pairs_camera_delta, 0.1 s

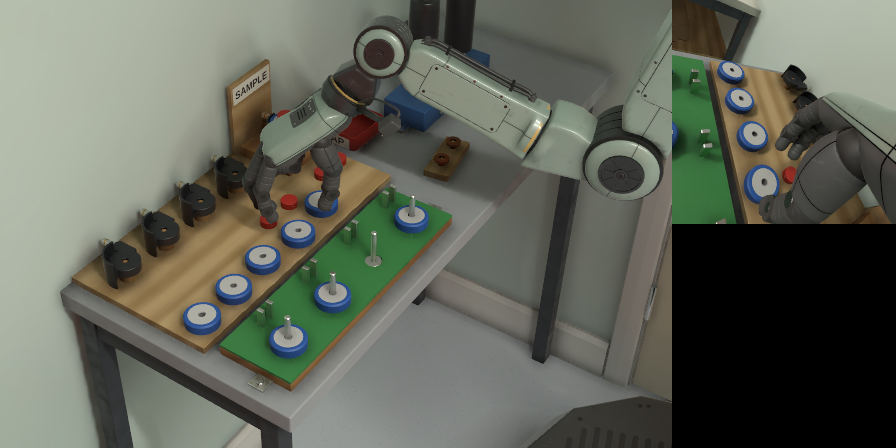R -54 -28 1579, 0 77 64, -98 12 -14, 57, tips 19 18 149, 31 94 150, 8 94 150, -13 48 79. Base. Camera 1071, 0 -77 -64

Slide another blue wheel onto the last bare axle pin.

position x=+1 y=+11 z=+10 rotation rx=+0.0 ry=+0.0 rz=+0.1 grip=+1 thumb thumb_x=+0 thumb_y=+0 thumb_z=+0 index index_x=+0 index_y=+0 index_z=+0 middle middle_x=+0 middle_y=+0 middle_z=+0 ring ring_x=+0 ring_y=+0 ring_z=+0 | base forward=+0 left=+0 turn_left=+0.0
